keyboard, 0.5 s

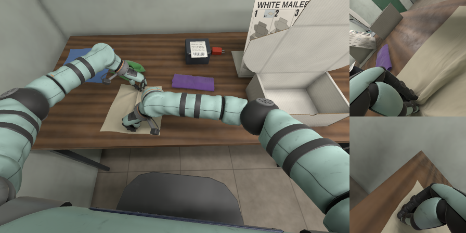R -166 550 239, -3 100 0, -100 -3 0, 0, tips 11 42 103, 18 41 104, 3 43 105. L -165 553 441, 1 100 0, -100 1 1, 0, tips 12 -30 104, 18 -40 105, 4 -40 105. Base. Head 6 54. Camera 565, -1 88 47, 100 1 0

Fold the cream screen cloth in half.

R> a5 r6 w3 k1 e3 l1 z42 thumb 0 -10 0 index -1 10 0 middle 1 6 -2
